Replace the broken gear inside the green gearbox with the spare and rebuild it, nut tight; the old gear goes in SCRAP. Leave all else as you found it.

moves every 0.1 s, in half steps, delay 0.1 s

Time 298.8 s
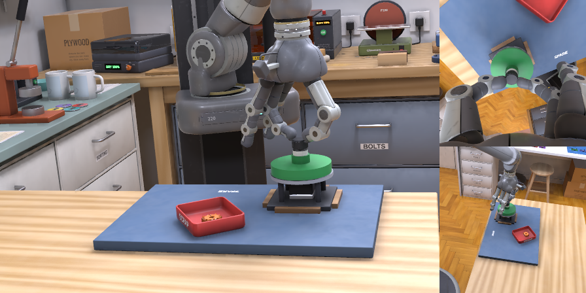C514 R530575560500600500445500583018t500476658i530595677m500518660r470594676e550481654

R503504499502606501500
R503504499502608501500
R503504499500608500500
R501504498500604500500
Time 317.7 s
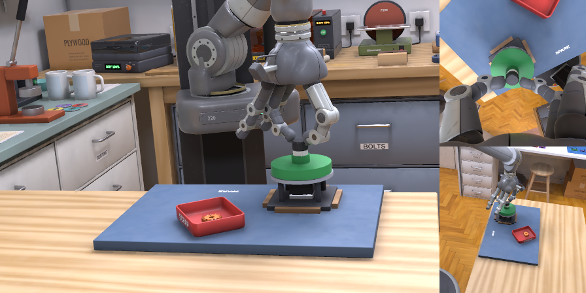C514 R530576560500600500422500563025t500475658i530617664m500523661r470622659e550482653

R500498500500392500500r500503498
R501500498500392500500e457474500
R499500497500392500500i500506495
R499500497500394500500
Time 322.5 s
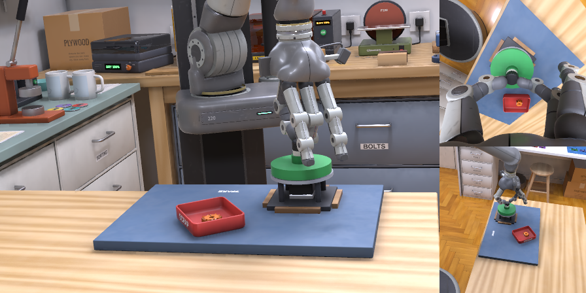C514 R530576559500600500520500402018t500477659i530598675m500518661r470600674e524469650

R500502500500608500500
R499502502499608502500i500499500r500496502e536512507
R499502502499608502500i500498501
R499502502500606500500
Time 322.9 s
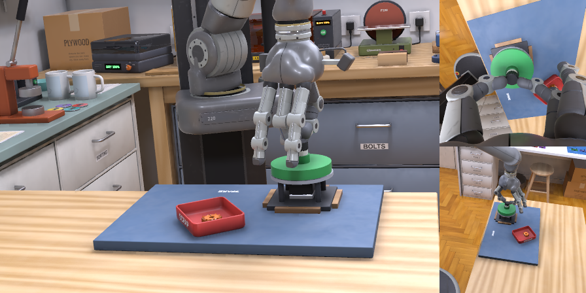C514 R530576560500600500433500426018t500477659i530596676m500519661r470595676e532472652

R499502502500606500500
R499502502499608502500e546520507
R499502502499608502500
R499502502500608500500
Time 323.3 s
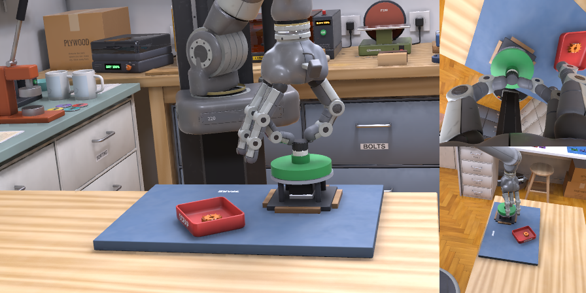C514 R530576560500600500401500489018t500477659i530595677m500519661r470594677e539475652

R499502502500600500500
R500502500502586501500
R500502500502578501500e543534500
R500502500501578503500
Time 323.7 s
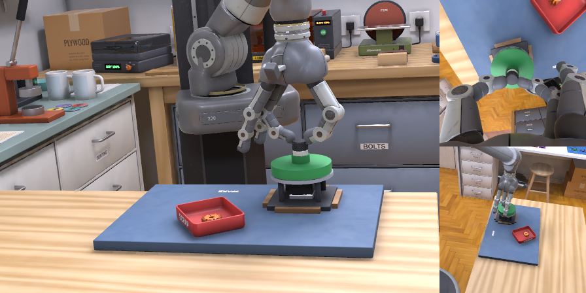C514 R530576560501600500423501564018t500477659i530595677m500518661r470594677e550482653

R502502501501576503500
R502502501500570500500
R500504500500550500500
R500504500500524500500
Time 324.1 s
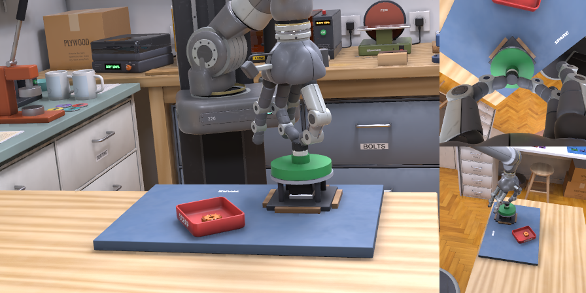C514 R530576560500600500460500592018t500477659i530595677m500518661r470594677e556487653

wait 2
R500502500t500516491m500475485
Rt500506497m500491496
Rt500499500m500501500
Rt500498500m500502500
R500500500t500496500m500504500
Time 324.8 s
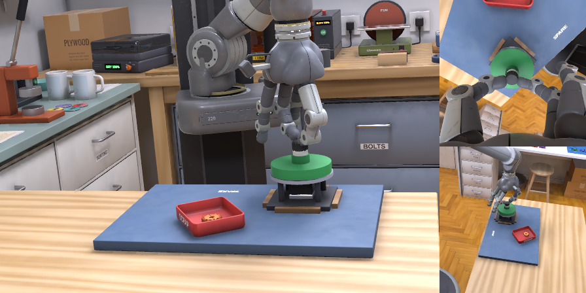C514 R530576560500600500465500594019t500477659i530595677m500519661r470594677e557489653

Rt500495500m500505500
Rt500489499i500515492m500512499r500515492
R500498500t500486503i500520488m500518506r500520489
R500486500t500486507i500521487m500517508r500520488
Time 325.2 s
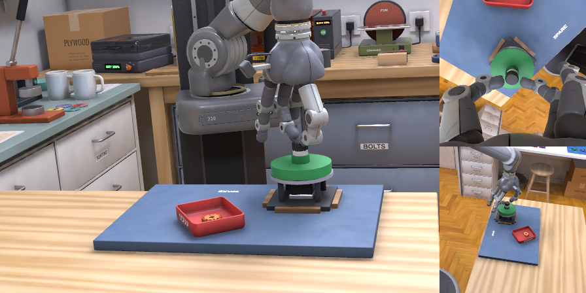C514 R530576560500600500465500594034t500470659i530601673m500527661r470601673e557489653

R499470502i500516489r500516489
R498446506i500512491r500512491
R497428512i500507494m500501501r500508493
R493422524r500504496
